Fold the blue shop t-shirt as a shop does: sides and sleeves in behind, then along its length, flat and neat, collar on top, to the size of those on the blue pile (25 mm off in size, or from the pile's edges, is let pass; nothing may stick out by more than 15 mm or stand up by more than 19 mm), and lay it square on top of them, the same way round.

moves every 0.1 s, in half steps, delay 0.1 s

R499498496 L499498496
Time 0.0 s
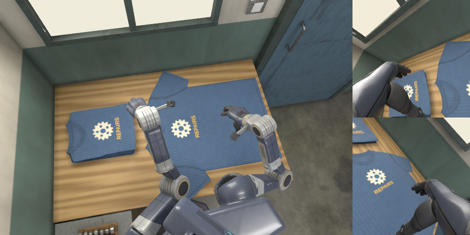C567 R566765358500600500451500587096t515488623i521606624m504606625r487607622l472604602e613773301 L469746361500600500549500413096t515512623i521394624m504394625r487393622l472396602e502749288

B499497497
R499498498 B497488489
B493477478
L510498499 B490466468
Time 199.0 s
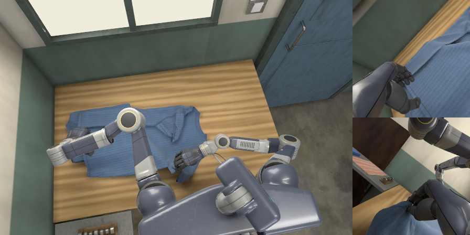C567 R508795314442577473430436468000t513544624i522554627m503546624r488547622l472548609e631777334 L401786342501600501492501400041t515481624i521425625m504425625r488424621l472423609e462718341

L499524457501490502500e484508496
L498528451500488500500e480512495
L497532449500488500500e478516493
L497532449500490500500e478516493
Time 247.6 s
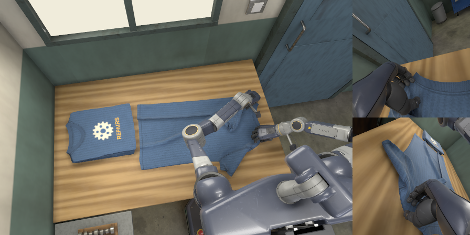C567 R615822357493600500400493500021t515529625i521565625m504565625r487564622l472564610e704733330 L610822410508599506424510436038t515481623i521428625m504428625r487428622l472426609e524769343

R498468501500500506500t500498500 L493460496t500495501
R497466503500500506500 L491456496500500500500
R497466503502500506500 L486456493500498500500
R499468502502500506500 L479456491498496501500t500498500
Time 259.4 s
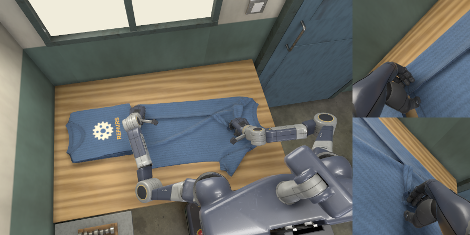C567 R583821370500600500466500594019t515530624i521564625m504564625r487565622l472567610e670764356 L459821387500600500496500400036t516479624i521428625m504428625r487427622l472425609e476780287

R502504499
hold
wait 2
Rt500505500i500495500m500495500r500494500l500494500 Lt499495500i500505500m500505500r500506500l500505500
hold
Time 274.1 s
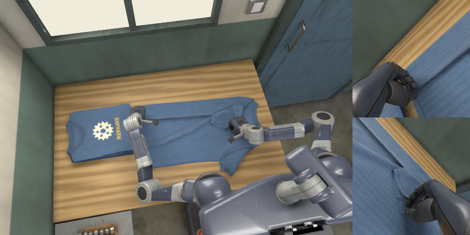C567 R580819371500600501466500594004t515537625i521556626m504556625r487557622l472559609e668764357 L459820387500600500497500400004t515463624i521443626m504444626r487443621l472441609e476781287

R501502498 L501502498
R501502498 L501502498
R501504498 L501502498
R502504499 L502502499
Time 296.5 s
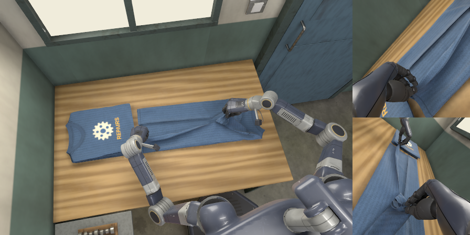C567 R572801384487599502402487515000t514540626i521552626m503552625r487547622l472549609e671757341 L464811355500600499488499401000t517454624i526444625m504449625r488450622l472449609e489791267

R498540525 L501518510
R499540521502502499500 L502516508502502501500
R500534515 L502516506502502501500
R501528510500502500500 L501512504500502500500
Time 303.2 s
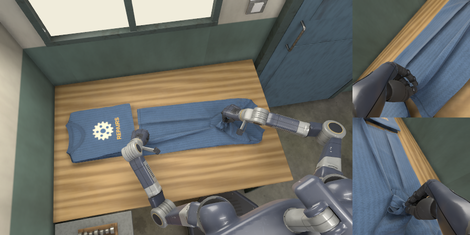C567 R570810381497600502422496563000t513540625i521552626m503553626r487547622l472549609e668756342 L464815353500600499488499401000t517454624i526444625m504449625r488450622l472449609e492793265

R499526511 L502512506
R500518506500502500500 L501508504
R501510502 L501504502
L502502499
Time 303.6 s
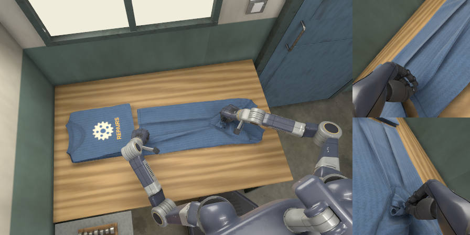C567 R570815384497600502423496564000t513540625i521552626m503553626r487547622l472549609e666757342 L464818354501600500486500401000t517454624i526444625m504449625r488450622l472449609e493793266

R504500499
L501498498
R502498499
hold
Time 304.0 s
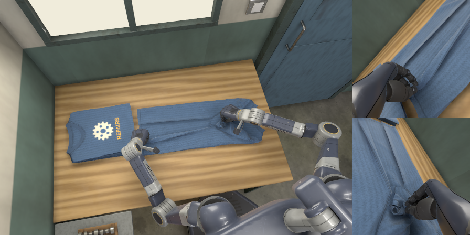C567 R570816384497600502424496564000t513540625i521552626m503553626r487547622l472549609e667758342 L464819354500600500486500401000t517454624i526444625m504449625r488450622l472449609e493793266

Ri498477489m501490494 Lt503466480i494516493m501510495
R502498501t505527487i499490495m501498497r500508501l498507502 L501500498t501478488i495510495m501503497r500495500l500495500
Rt502497498i500510500m501514500r499520502l498520502 L501502498t499502498i497498499m500491500r499486501l499487501
R503498503t502477499i500524499m501521500r500526501l500528501 L502504499t499520500i499489500m500485500r500483500l500482500
R505496503t501469500i499522499m500524500r500524500 Lt499523501i498488501m500486501r500489499
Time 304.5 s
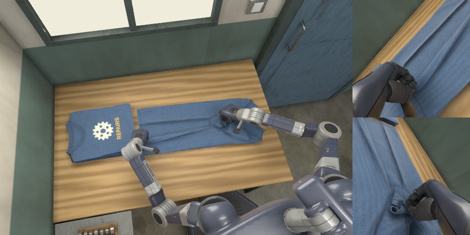C567 R570816384497600502424496564003t514541624i521558626m504560625r486560623l470562611e666758342 L464819354500600500486500401000t516455623i522441624m504443625r487441622l471440610e493793266

R505496503t500474500i500519499m500515500r501513498 L502502499t499520501m500489500r501492499l501491499
R503496503t500490500i500508500r501507499l502507499 L501502502t500508501r500496500
R503498503i500502500 L500502506i500499500m500498500
R503498503t500501500l501503499 L499500513t500499501i501500500
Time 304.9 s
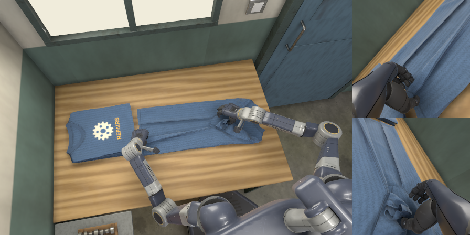C567 R571815386497600502424496564051t515513624i521580626m504579625r488579622l473581610e667757342 L464820355501600500486500401032t515477624i520430625m504430625r487431622l472428609e493793266

R505498503 L500500516t500499500
R505498503 L501498520
R505498503 L500498523
R503496503 L498498525
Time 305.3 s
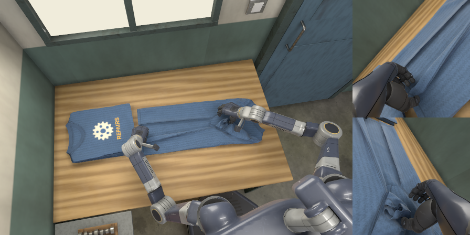C567 R571815386497600502424496564050t515514624i521579625m504580625r488580622l473582609e667757342 L464820359501600500486500401031t515476624i521430625m504430625r487431622l472428609e492792268

L498498525
L500498525
L500498525
L500496525
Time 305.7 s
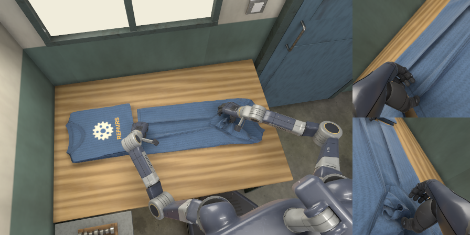C567 R571815387497600502424496564050t515514624i521579625m504580625r488580622l473582609e667757342 L463820365501600500486500401031t515476624i521430625m504430625r487431622l472428609e490789273

L500496525e485482521
L500494525
R502496499 L500492516500502500500
R504494499 L502486508
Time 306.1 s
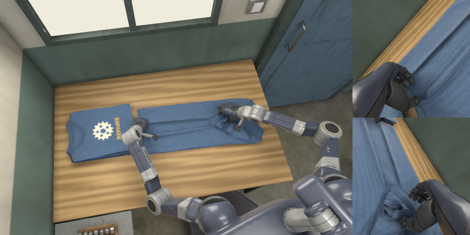C567 R571815387497600502424496564050t515514624i521579625m504580625r488580622l473582609e667757342 L463820371501600500486500401031t515476624i521430625m504430625r487431622l472428609e487786277

R505488497500498500500 L502478508501502502500
R505482497 L505470511501502502500
R507478496500496500500 L507462513500504500500
R507476496500494500500 L507458513500506500500
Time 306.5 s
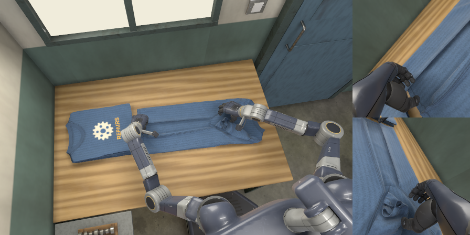C567 R572812387497600502423497564050t515514624i521579625m504580625r488580622l473582609e668756342 L463815373500600500484500401031t515476624i521430625m504430625r487431622l472428609e485784279

R508476498500494500500 L509456510500508500500
R510476497500494500500 L510456508500510500500
R511476495500492500500e509482502 L510454508500512500500
R511476495500490500500 L510454508500512500500
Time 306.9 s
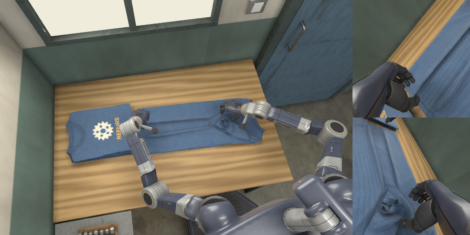C567 R574807386497600502420497560050t515514624i521579625m504580625r488580622l473582609e670753342 L465805376500600500477500403031t515476624i521430625m504430625r487431622l472428609e483779283

R511478495500490500500 L512454505500510500500
R512478497500490500500 L512456505500510500500
R509480496500492500500 L512458505500510500500
R509482496500492500500 L509464502500508500500
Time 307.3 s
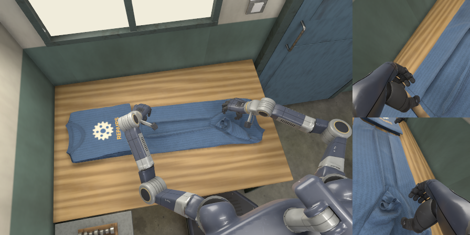C567 R576802386497600502415497553050t515514624i521579625m504580625r488580622l473582609e673750342 L467795378500600499468499405031t515476624i521430625m504430625r487431622l472428609e480773287

R507488496 L508474500500506500500
R506492498500498500500 L506484498500504500500
L503492497
hold
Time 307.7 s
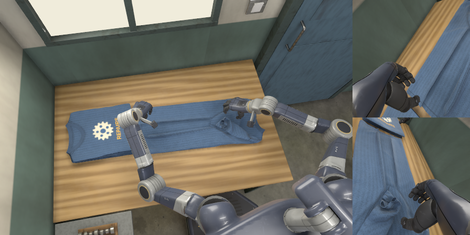C567 R577800385497600502414497550050t515514624i521579625m504580625r488580622l473582609e673749342 L468791378500600499465499406031t515476624i521430625m504430625r487431622l472428609e479771289

hold
R501500496500502500500t500504500i500496500m500496500r500495500l500496500
R499500490500508500500t500505500i500495500m500495500l500495500
R498500484500516500500t500505500i500495500m500495500r500494500l500495500
R496500478500522500500t500504500i500495500m500495500r500494500l500495500e499494502
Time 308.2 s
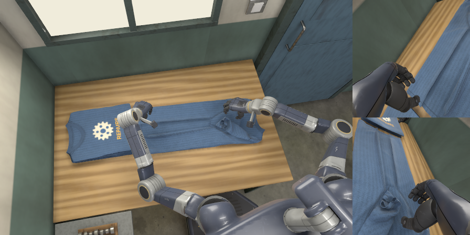C567 R577800384497600502416497554043t515518624i521575626m504576625r488576622l473578609e674749342 L468791378500600499465499406031t515476624i521430625m504430625r487431622l472428609e479771289

R494504470498528499500t500504500i500495500m500495500r500494500l500495500e493494506
R491506467498532499500t500504500i500495500m500495500r500494500l500495500e486500508
R490508468499536498500t500504500i500495500m500495500r500494500l500495500
R490510468499536498500t500504500i500495500m500495500r500494499l500495500
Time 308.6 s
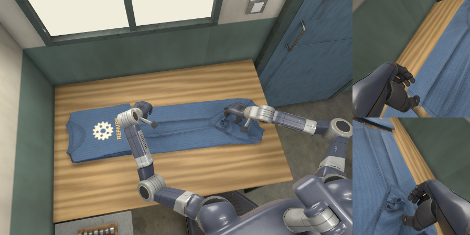C567 R575801379498600501428498569033t515522624i521570626m504570625r488569622l473572609e672749343 L468791378500600499466499406031t515476624i521430625m504430625r487431622l472428609e479771289

R490512468498536499500t500504500i500494500m500495500r500494499l500495500
R490514470498536501500t500504500i500494500m500495500r500494500l500495500 L502498499
R488516470500536500500t500505500i500494500m500495500l500495500
R488520468499536498500t500505500i500494500m500495500r500495500l500495500e455520510
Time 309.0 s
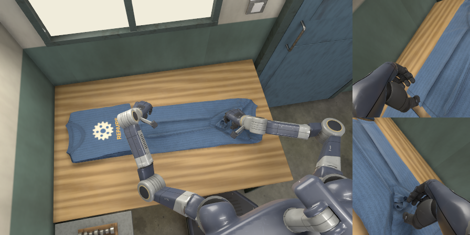C567 R573804373499600500450499586022t515526624i521563626m504564625r488562621l473566609e666753344 L468791378500600499466499406031t515476624i521430625m504430625r487431622l472428609e479771289

R488528468500536500500t500505500i500495500m500495500l500495500e453520508
R489538472500536500500t499505500m500495500l500496500e453528504
R492542484500532500500t499505500m500497500e458530498
R496540493500524500500t500505500e468526496
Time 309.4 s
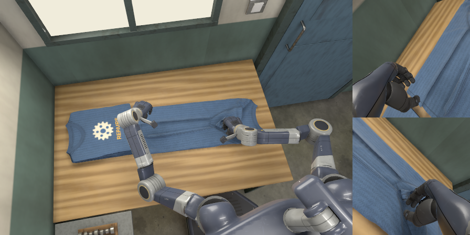C567 R570810366500600500475499597010t515532624i521557626m504558625r488557621l473560609e656758345 L468791378500600499466499406031t515476624i521430625m504430625r487431622l472428609e479771289

R499530498500516500500t501506498i500497498m500498499
R500520500500510500500t500502500i501500500m499500500
R501510502i500501500m500501500
R502502499m500501501
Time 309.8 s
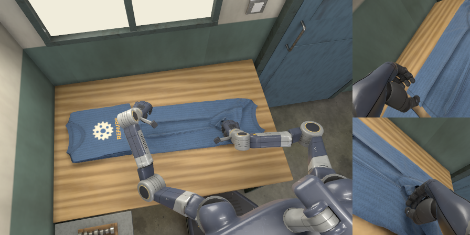C567 R569817366500600500489500599002t515538623i521555625m504556625r488557621l473559609e651763345 L468791378500600499466499406031t515476624i521430625m504430625r487431622l472428609e479771289

R501498498500500500500
hold
R502500499
R502500501
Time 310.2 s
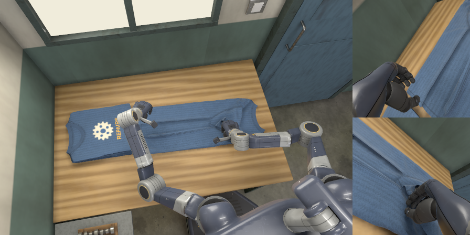C567 R569818366500600500489500599004t515537624i521556625m504557626r488557621l473559609e651763345 L468791378500600499466499406031t515476624i521430625m504430625r487431622l472428609e479771289

R501498504
R501498510
R500500516500502500500
R499500521
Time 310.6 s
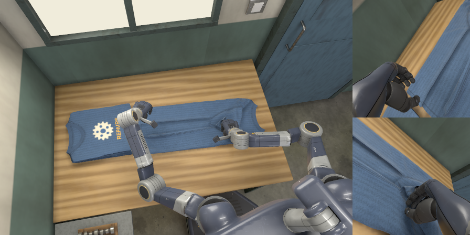C567 R569818368500600500489500599004t515537624i521556625m504557626r488557621l473559609e651763345 L468791378500600499466499406031t515476624i521430625m504430625r487431622l472428609e479771289

R498500525
R499500529
R500500533500502500500e495490505
R498500533e493488506
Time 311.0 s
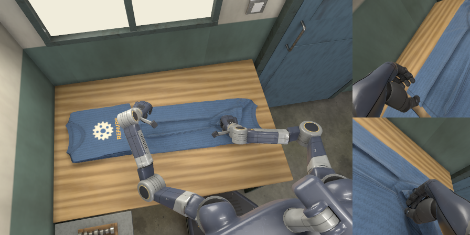C567 R568818375500600500491500600004t515537624i521556625m504557626r488557621l473559609e650762345 L468791378500600499466499406031t515476624i521430625m504430625r487431622l472428609e479771289

R498500533
R498500533
R500500533501502502500
R500502533
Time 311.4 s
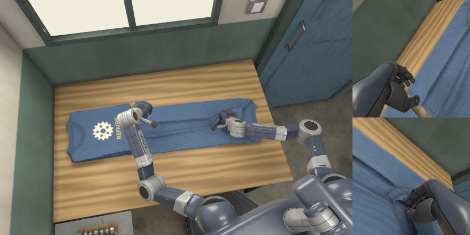C567 R567818382500600500491500600004t515537624i521556625m504557626r488557621l473559609e649761346 L468791378500600499466499406031t515476624i521430625m504430625r487431622l472428609e479771289

R500502533502502499500
R500502533502502499500
R502500532e489490505
R502500532500502500500
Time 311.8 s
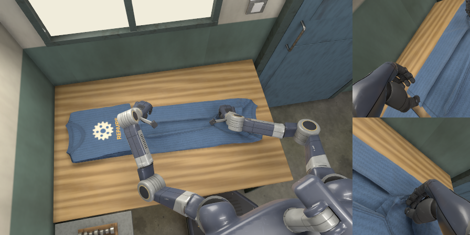C567 R567819390500600500493500600004t515537624i521556625m504557626r488557621l473559609e647761346 L468791378500600499466499406031t515476624i521430625m504430625r487431622l472428609e479771289

R502502532500504500500
R502502531501504502500
R501500529
R502500522500502500500
